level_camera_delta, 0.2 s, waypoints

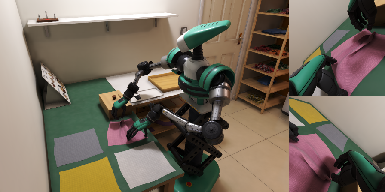R -168 762 1132, -6 100 -5, -85 -8 -52, 20, tips 16 30 124, 21 65 125, 4 66 125, -12 64 122, -28 66 109. L -43 794 975, -14 99 -5, 96 14 25, 96, tips 16 6 124, 21 -104 125, 4 -107 126, -12 -107 122, -28 -103 103. Base. Camera 815, 0 47 88, 100 0 0

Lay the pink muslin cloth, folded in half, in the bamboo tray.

R485500494502500497494t499502500i500496501m500495500r500498500l500497500 L500501500500500500500t502502500i500498499r500500500l500499500 B500500500
